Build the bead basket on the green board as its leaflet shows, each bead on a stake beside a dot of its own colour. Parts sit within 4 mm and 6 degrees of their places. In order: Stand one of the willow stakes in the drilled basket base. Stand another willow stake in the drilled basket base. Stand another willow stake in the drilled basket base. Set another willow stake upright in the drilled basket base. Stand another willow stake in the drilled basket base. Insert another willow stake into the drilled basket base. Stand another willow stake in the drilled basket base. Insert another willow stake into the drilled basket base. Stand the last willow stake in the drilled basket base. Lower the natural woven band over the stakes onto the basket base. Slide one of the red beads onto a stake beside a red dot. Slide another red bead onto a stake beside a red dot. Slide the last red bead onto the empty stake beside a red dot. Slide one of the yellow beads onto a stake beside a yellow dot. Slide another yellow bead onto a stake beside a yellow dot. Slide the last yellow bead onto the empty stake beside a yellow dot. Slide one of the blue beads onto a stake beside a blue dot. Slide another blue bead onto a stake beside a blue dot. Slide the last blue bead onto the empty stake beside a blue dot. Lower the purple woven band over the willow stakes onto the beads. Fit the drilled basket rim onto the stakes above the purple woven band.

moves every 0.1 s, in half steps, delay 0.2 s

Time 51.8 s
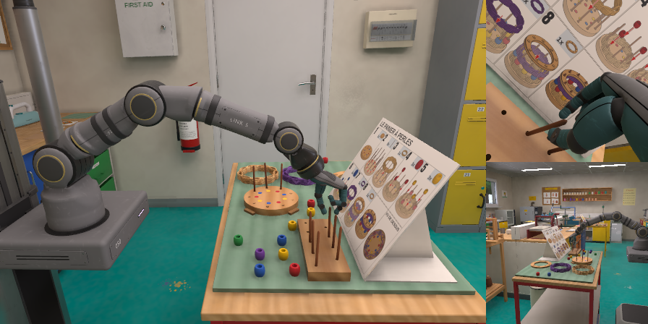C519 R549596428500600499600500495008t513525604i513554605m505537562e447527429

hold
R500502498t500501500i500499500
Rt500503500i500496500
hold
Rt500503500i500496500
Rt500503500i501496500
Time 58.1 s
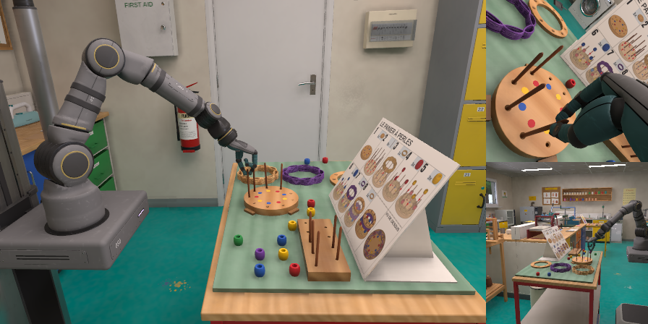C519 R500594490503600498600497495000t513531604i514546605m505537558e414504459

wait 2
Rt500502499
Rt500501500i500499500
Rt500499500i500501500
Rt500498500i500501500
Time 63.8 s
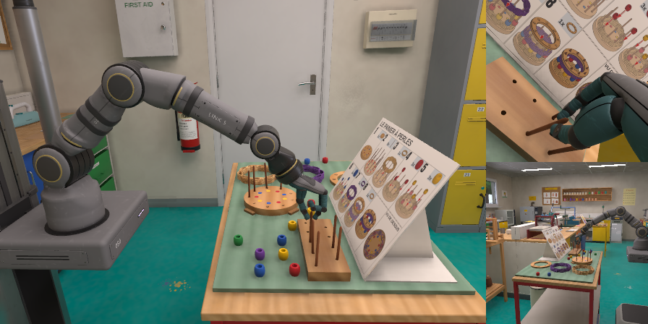C519 R536596423500600500600500494000t513530604i513549605m505536562e439516426

Rt500503499i500498499m500500501
Rm500500499
hold
Rt500502500m500500497
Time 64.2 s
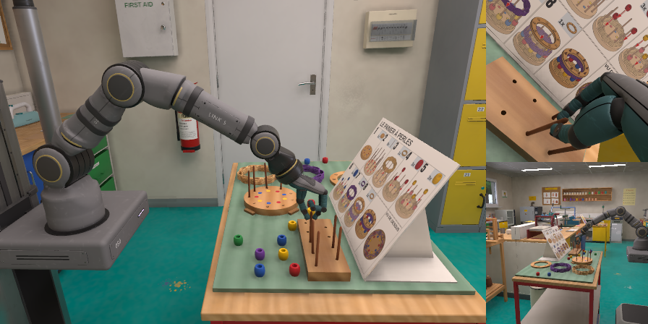C519 R536596423500600500600500494000t513531604i513548604m505536562e439516426

hold
Rm500500498
hold
hold
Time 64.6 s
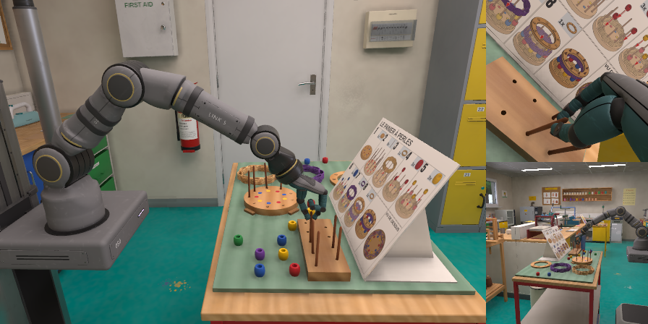C519 R536596423500600500600500494000t513532604i514548604m505537558e439516426

R498482500
R500460500
R500432502
R500416510500498500500
R499428545500496500500i500498500
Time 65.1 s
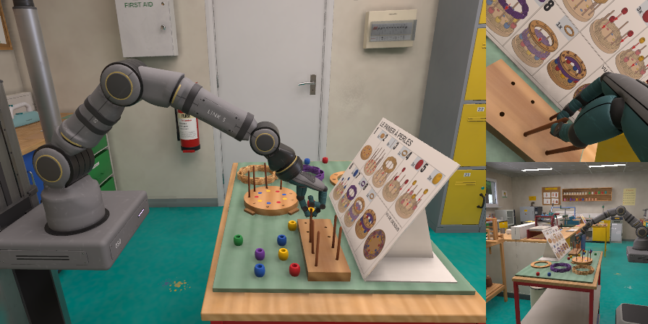C519 R536593423500600500600500494000t513532604i514548604m505537558e438516426

R498454585500494500500
R497480618498492500500
R497496632498490500500t500503499i500497499
R496500636498490498500
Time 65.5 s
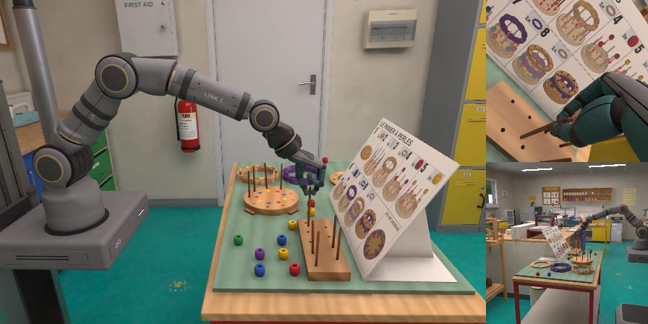C519 R536582431501600500600499496000t513532604i513548605m505537558e435512429

R495502638500490498500
R495504638500490498500
R498504636500490498500t501503499
R498504636500490498500
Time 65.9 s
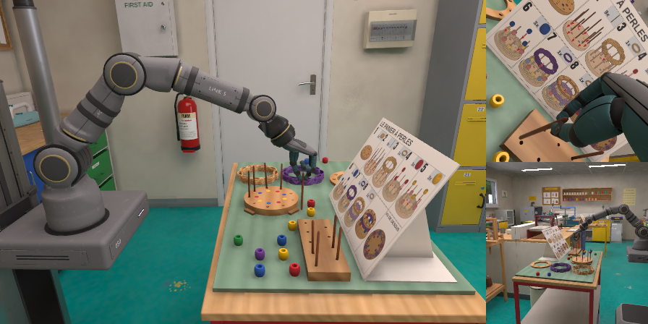C519 R535582453501600499600499502000t513532604i513547605m505537558e434512438

R498502636498490498500
R496504636498490498500
R497502632498490498500
R496502613500492498500
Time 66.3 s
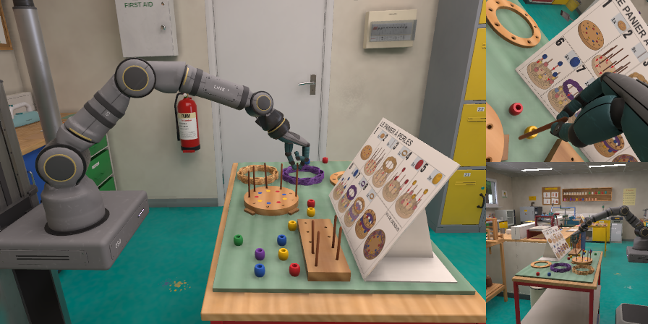C519 R535583475502600498600498507000t513532604i513548605m505537558e436515447

R497502589500494498500
R498502553
R499500524
hold
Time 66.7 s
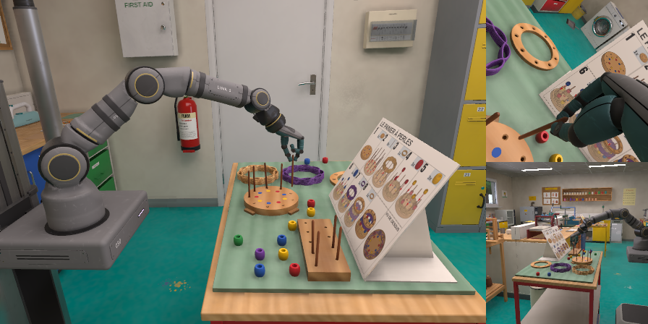C519 R535584493503600498599497512000t513532604i513548605m505537558e437520456

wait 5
R501498496
hold
hold
R497514495
R495526495
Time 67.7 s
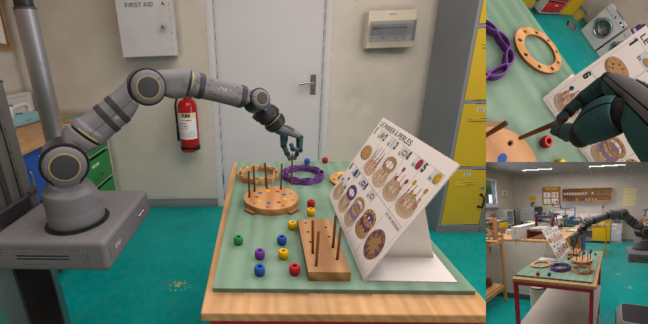C519 R535584495504600498599497512000t513532604i513548605m505537558e438521458

R495534495
R498530498
R498524498
R500520498
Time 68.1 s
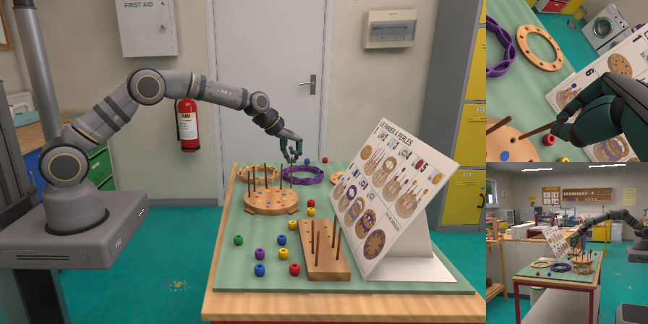C519 R534587494504600498599497512000t513532604i513548605m505537558e437522458

R498520500
R500520500
R499522504
R499520504
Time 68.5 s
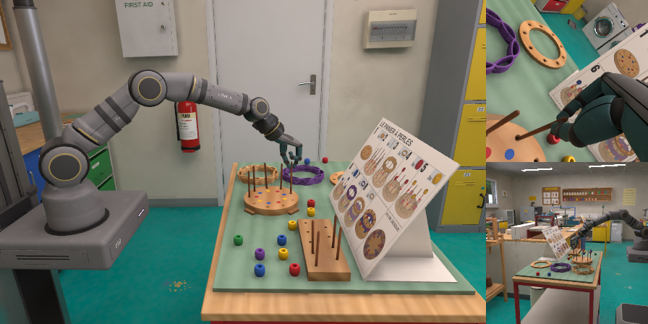C519 R534591494504600498599497512000t513532604i513548605m505537558e438523458

R497514504
hold
Rt499502499
R500500498
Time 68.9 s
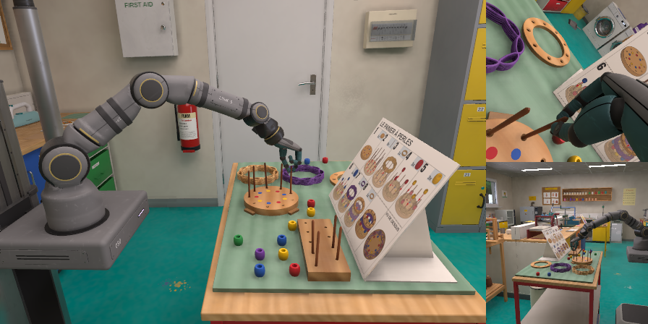C519 R534594495504600498599497512000t513532604i513548605m505537558e439524459

hold
hold
Rt500501500i500499500
Rt501500500i500501500
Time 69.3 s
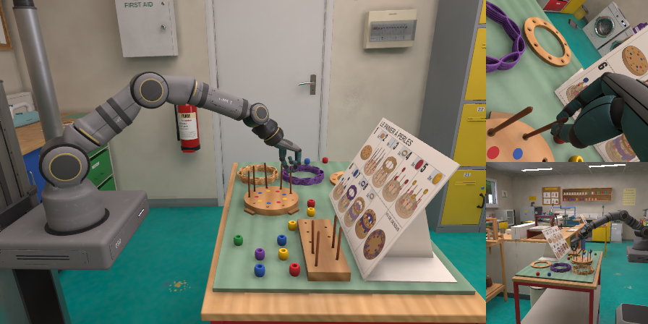C519 R534595495504600498599497512000t512532604i514547605m505537558e438524460

Rt500499500
Rt500498500i500502500
Rt500497500i500502500
Rt500497500i499503500
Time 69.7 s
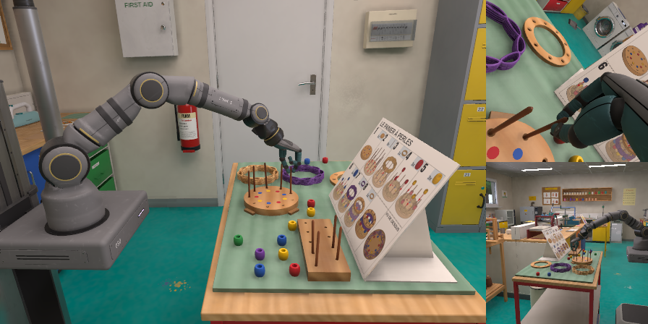C519 R534595495504600498599497512000t512531604i513548605m505537558e439524460

Rt500496500i499504500m500500502
Rt500496500
hold
Ri500502500m500500502
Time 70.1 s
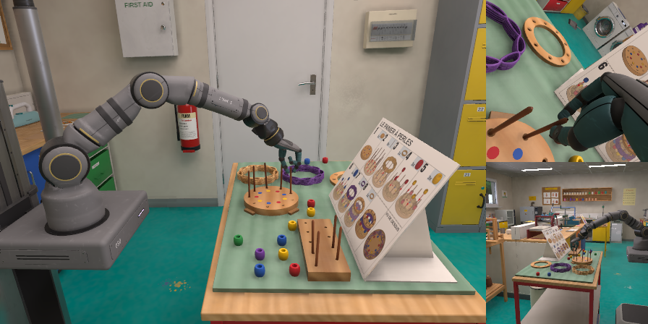C519 R534595495504600498599497512004t512528604i513551605m505537558e439524460

R500484498
R500458498m500500502
R504440478m500500502
R511440443500502500500
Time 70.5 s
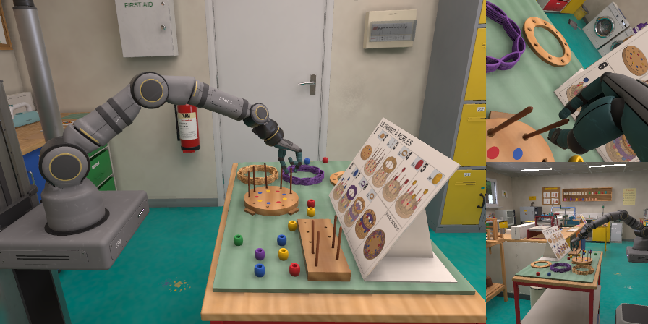C519 R534594495504600498599497512008t512525604i513554605m506537561e438524459

R518458406500506502500
R524478378502508502500
R527492365502508502500
R528500359502508502500
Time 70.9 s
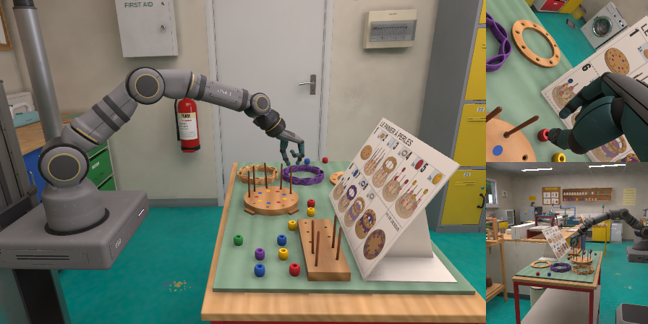C519 R535586489504600498599497511008t512525604i513554605m506536562e437520455

R528502357502508502500
R530504357502510502500
R530504357502510502500
R530504357502510502500
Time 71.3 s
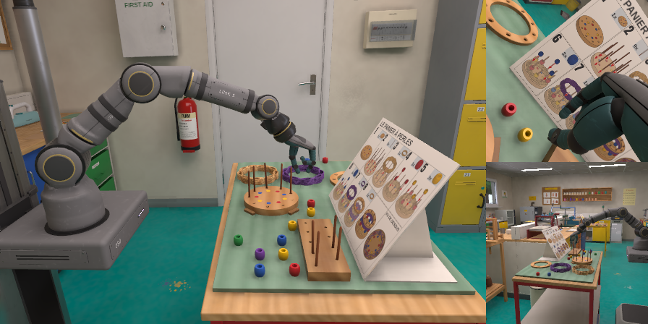C519 R540585467502600499600498506008t512525604i513554605m506536562e439518445

R528504357500508502500
R528502359500508500500
R527504361500508500500
R526504367502510500500
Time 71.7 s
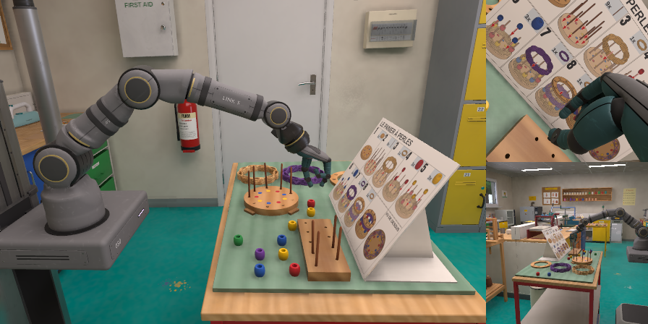C519 R544586444501600500600499501008t512525604i513554605m506536562e442520435

R522514388
R515530423
R508546457500502500500
R503554482
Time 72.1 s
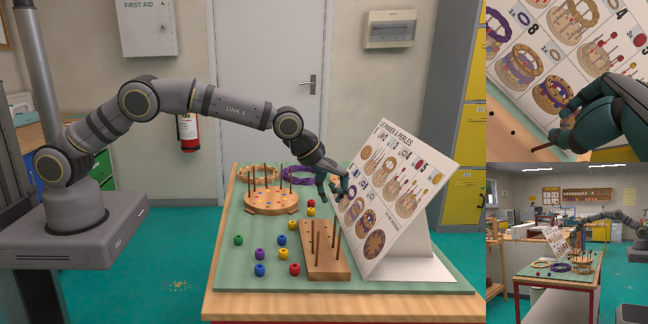C519 R549587423500600500600500496008t512525604i513554605m506536562e445525426

R501546494
hold
hold
hold
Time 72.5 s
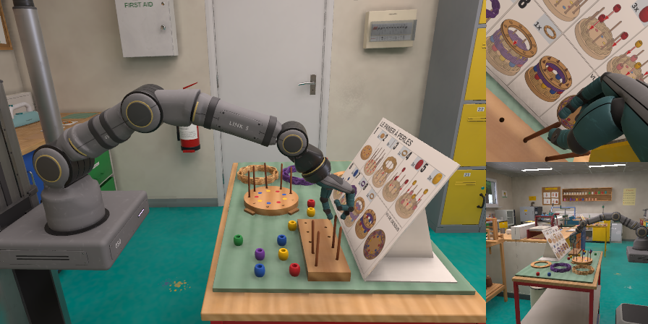C519 R550594417500600500600500496008t512525604i513554605m506536562e447529423

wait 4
R498500502
hold
hold
hold
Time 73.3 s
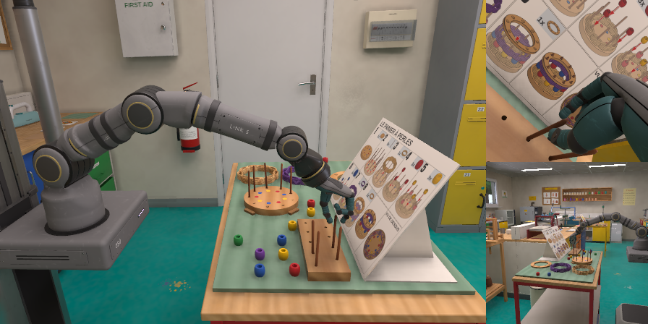C519 R550596417500600500600500495008t512525604i513554605m506536562e447530423

R500498498
Rt501501501i500499501
Rt501503501i500497501
R498500498t500504500i500496500
Rt500505500i500494500
Rt500505499i501494499m500500499
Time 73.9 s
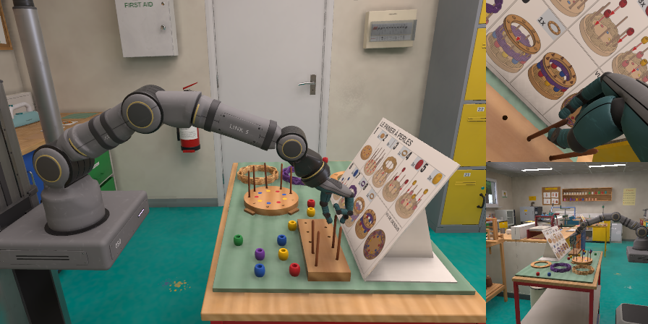C519 R549596418500600500600500495007t513526605i513554606m506536562e447529423

R500498498t500501500i500498500m499500500
Rt500502499i500496499
Rt500501500i500501500
Rt500501500i500501500
